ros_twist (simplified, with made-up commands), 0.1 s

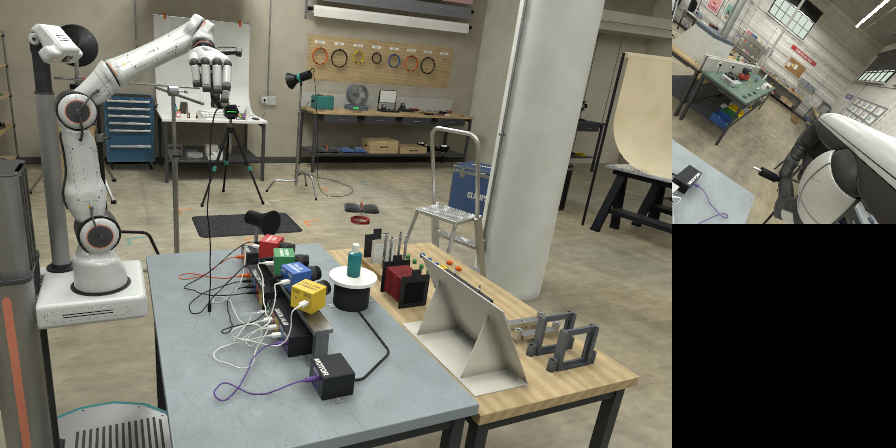R 396 -167 683, 1 -35 -94, 2 -94 35, 0, tips 20 57 156, 27 74 157, 9 62 99, -14 58 88, -30 57 80. Base. Camera 127 -1577 836, 39 87 -31, 92 -39 8

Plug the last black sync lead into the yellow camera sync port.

twist: {linear: {x: -0.054, y: 0.017, z: 0.000}, angular: {x: 0.00, y: 0.00, z: 0.00}}
gripper: {position: 0.000}
thumb: {thumb_x: 0.000, thumb_y: 0.000, thumb_z: 0.000}
index: {index_x: 0.000, index_y: 0.000, index_z: 0.000}
middle: {middle_x: 0.000, middle_y: 0.000, middle_z: 0.000}
ring: {ring_x: 0.000, ring_y: 0.000, ring_z: 0.000}
little: {little_x: 0.000, little_y: 0.000, little_z: 0.000}
cmd_vel: {linear: {x: 0.000, y: 0.000}, angular: {z: 0.00}}
